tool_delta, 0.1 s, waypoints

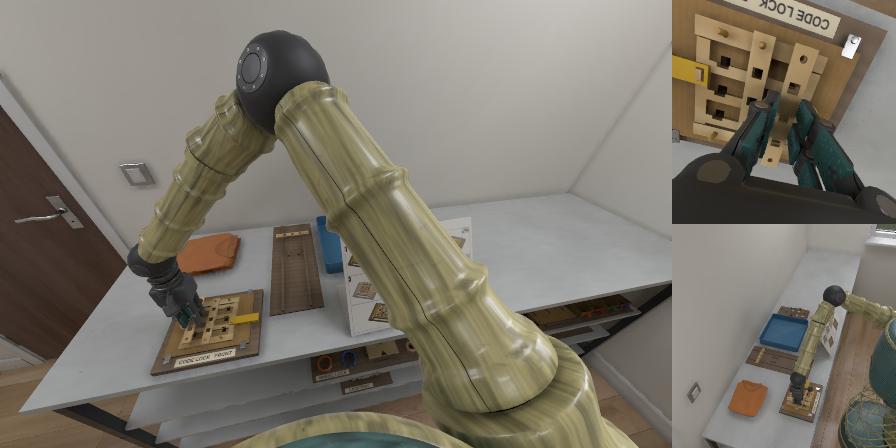R -412 595 360, 1 100 -1, -98 1 -18, 21. Base. Camera 1501, 0 60 80, 100 0 0

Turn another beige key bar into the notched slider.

R500500504500500500479 B500500500
